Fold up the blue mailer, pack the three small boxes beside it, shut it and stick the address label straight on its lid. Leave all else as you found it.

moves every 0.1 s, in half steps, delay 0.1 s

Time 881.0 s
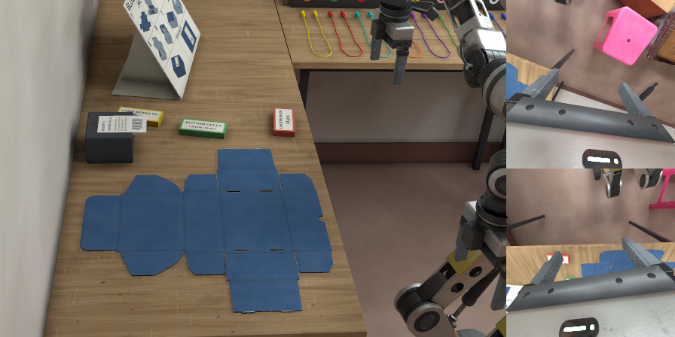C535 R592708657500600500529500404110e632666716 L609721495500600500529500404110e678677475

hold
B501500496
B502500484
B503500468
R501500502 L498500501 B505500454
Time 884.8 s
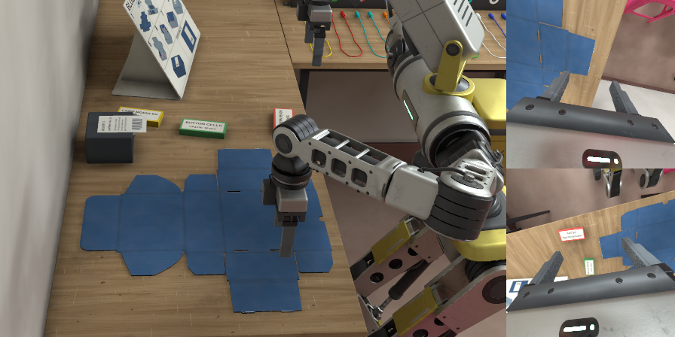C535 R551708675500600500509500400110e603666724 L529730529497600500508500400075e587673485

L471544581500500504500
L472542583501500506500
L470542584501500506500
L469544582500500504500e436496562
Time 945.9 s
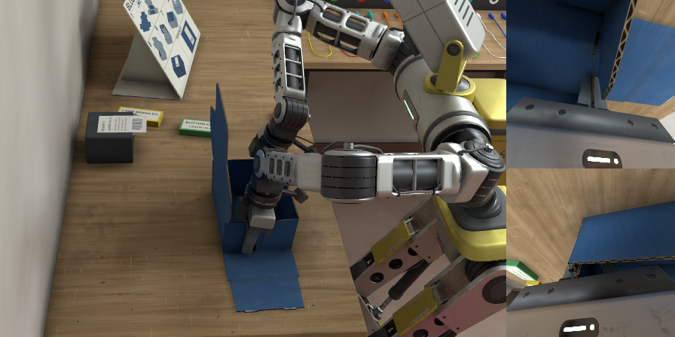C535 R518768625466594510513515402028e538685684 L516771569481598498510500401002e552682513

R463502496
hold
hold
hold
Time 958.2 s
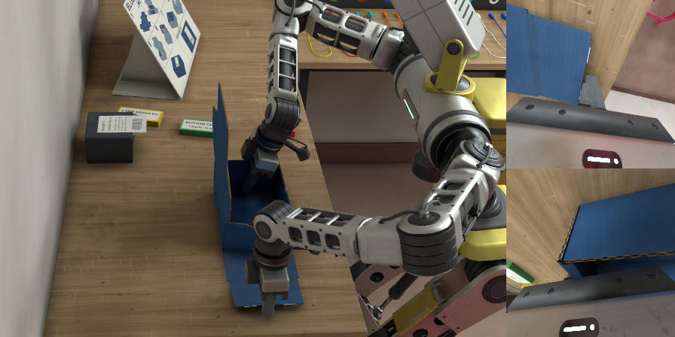C535 R515770624468594508512513402018e537686684 L526771523501600500512500401000e580691483

L494478522
L497460523
L496454532507500500500
L493460541517500502500
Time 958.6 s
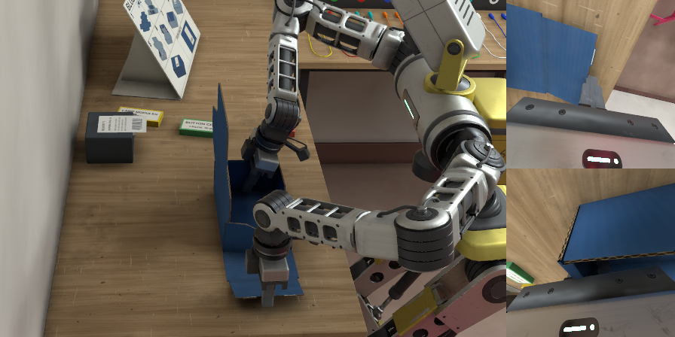C535 R515770624468594508512513402018e537686684 L526765527500600500512500401000e579689484

L491474553527500503500e507496496
L491486561535500505500e507504496
L491502565540502505500
L492508555537500504500
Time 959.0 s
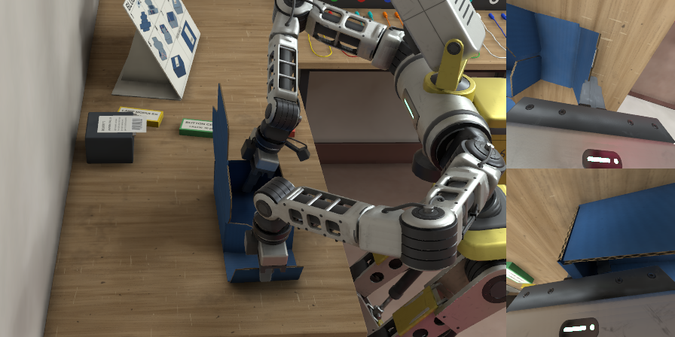C535 R515770624468594508512513402018e537686684 L524759538497598520512520403000e580688483

L494534533523500503500
L497566515510500501500
L498564504
L499534503
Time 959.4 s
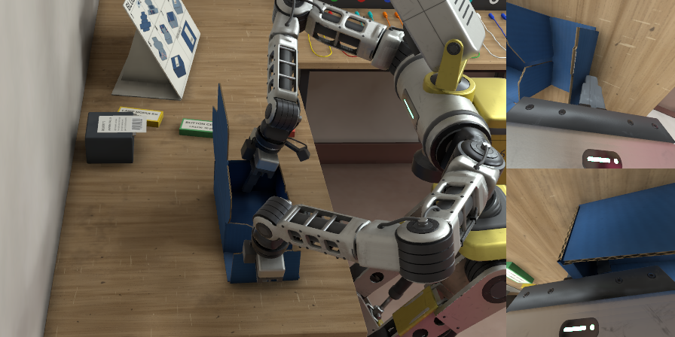C535 R515770624468594508512513402018e537686684 L524768543496594534511534407000e580694483

L498496508
L496462514
L494440529e492472507
L492434542501500502510e485466513
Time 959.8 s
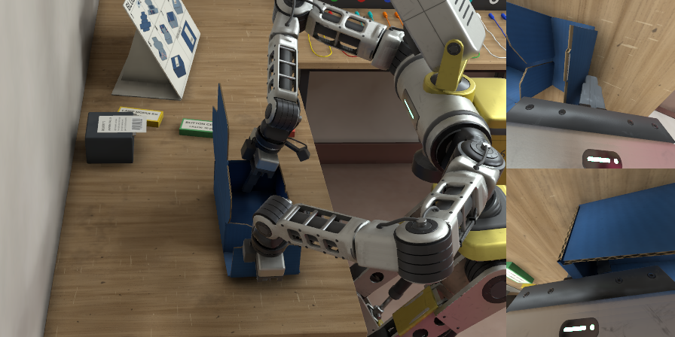C535 R515770624468594508512513402018e537686684 L523765545496594534512534407000e580694483

L489438557500498507506
L487448563499496514540
L491472540499496514540
L495494515500496512540
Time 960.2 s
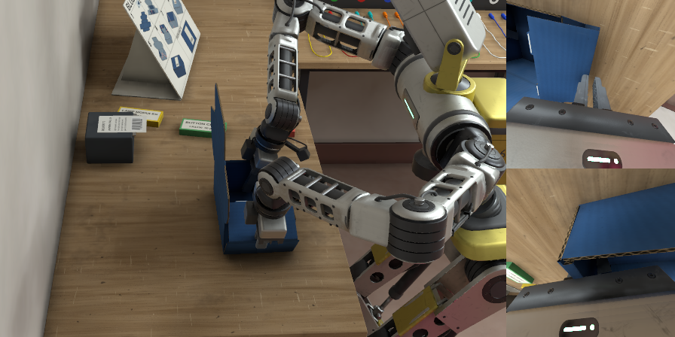C535 R515770624468594508512513402018e537686684 L522752556489594533511534407026e576687486

L497508502499496510540
L495510507499496510514
L492500534498496508500
L489494562498496508467
